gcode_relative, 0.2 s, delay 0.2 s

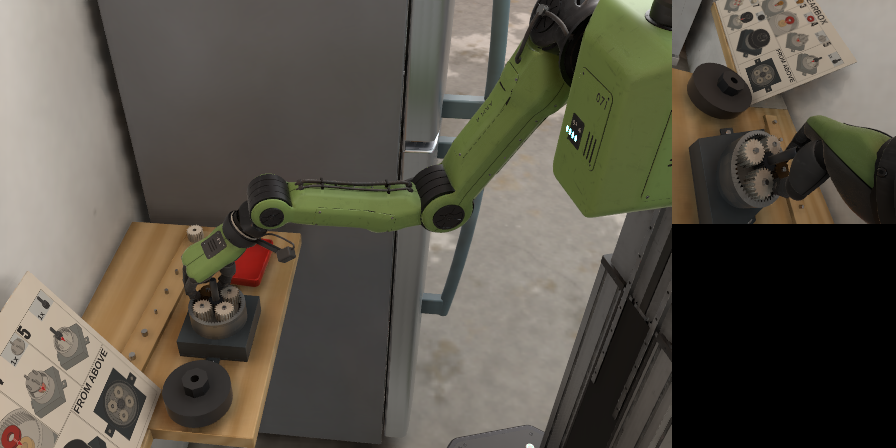R 633 -208 90, 11 -29 -95, 96 29 3, 14, tips 15 27 125, 15 68 126, 6 43 74, -10 40 65. Camera 570 655 951, -14 -75 -65, -98 19 -1

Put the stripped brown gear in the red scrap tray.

G91 G1 X0.0 Y-0.4 Z13.0 A0.0 B0.0 C0.0 S0.0
M100 (thumb) -1.3 -1.7 0.6
M100 (index) -0.6 1.2 0.7
M100 (middle) 0.1 0.1 -2.4
M100 (ring) 0.0 0.1 -2.4
